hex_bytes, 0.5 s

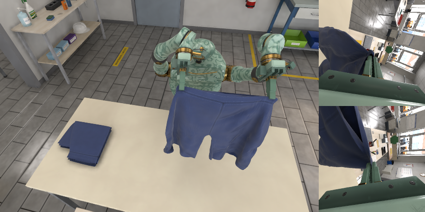R 74 501 535, -11 51 -86, -5 -86 -50, 4. L 400 506 485, -10 52 -85, -6 -85 -52, 3. Base. Camera 1106, -2 75 66, 100 3 0

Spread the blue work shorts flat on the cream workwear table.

8047277F0800800800FDD8037367FA800800800FC8800800800
